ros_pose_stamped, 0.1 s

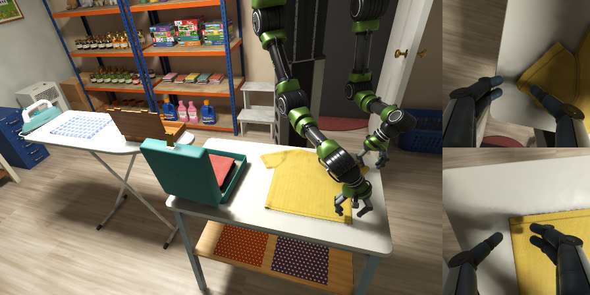R 697 -86 44, -1 -1 -100, -44 -90 2, 44, tips 0 -31 146, 12 30 147, -12 30 147. L 458 134 29, 1 2 -100, -30 -95 -3, 44, tips 0 31 145, 12 -30 147, -12 -30 147. Base. Camera 1285 -537 846, -81 2 -58, 11 99 -12
right_pose: {position: {x: 0.6969, y: -0.0863, z: 0.0436}, orientation: {x: 0.974, y: -0.227, z: -0.002, w: 0.008}}
right_gripper: {position: 0.0437}
right_thumb: {thumb_x: 0.0000, thumb_y: -0.0308, thumb_z: 0.1455}
right_index: {index_x: 0.0115, index_y: 0.0304, index_z: 0.1471}
right_middle: {middle_x: -0.0115, middle_y: 0.0296, middle_z: 0.1467}
left_pose: {position: {x: 0.4582, y: 0.1342, z: 0.0295}, orientation: {x: -0.988, y: 0.153, z: -0.001, w: 0.013}}
left_gripper: {position: 0.0435}
left_thumb: {thumb_x: 0.0000, thumb_y: 0.0308, thumb_z: 0.1454}
left_index: {index_x: 0.0115, index_y: -0.0296, index_z: 0.1466}
left_middle: {middle_x: -0.0115, middle_y: -0.0301, middle_z: 0.1467}
base: {forward: 0.0000, left: 0.0000, turn_left: 0.000}

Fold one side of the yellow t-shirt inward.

right_pose: {position: {x: 0.6988, y: -0.0822, z: 0.0288}, orientation: {x: 0.974, y: -0.226, z: -0.002, w: 0.008}}
right_gripper: {position: 0.0435}
right_thumb: {thumb_x: 0.0000, thumb_y: -0.0312, thumb_z: 0.1456}
right_index: {index_x: 0.0115, index_y: 0.0303, index_z: 0.1472}
right_middle: {middle_x: -0.0115, middle_y: 0.0299, middle_z: 0.1469}
left_pose: {position: {x: 0.4574, y: 0.1305, z: 0.0232}, orientation: {x: -0.987, y: 0.158, z: 0.000, w: 0.012}}
left_thumb: {thumb_x: 0.0000, thumb_y: 0.0306, thumb_z: 0.1458}
left_index: {index_x: 0.0115, index_y: -0.0295, index_z: 0.1467}
left_middle: {middle_x: -0.0115, middle_y: -0.0300, middle_z: 0.1467}
